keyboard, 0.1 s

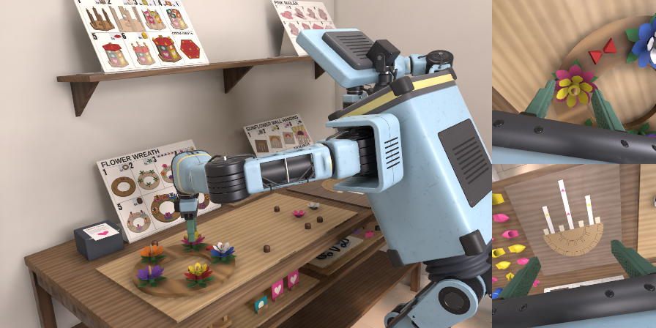R 429 315 1733, 0 100 0, -69 0 -72, 110. L -199 530 1209, 0 100 0, 5 0 -100, 57. Base. Camera 600, -2 26 97, 100 6 0

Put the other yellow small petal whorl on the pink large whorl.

L> r3
